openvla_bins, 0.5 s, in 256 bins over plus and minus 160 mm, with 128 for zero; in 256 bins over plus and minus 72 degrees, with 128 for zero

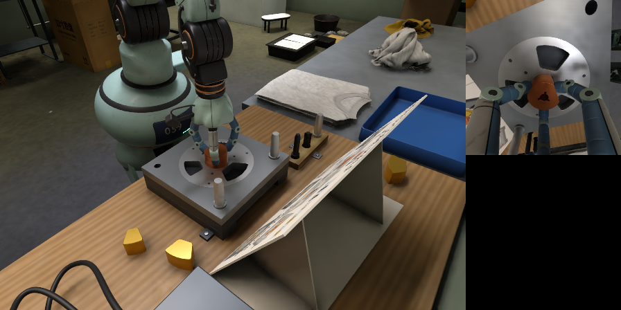R -40 -9 706, 3 78 63, -4 -62 78, 44, tips 0 -30 146, 23 14 146, -28 17 146. Base. Camera 533, -3 -78 -62

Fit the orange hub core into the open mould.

128 134 132 128 128 128 51 128 128 128 128 128 128 128 128 128 128 128 128
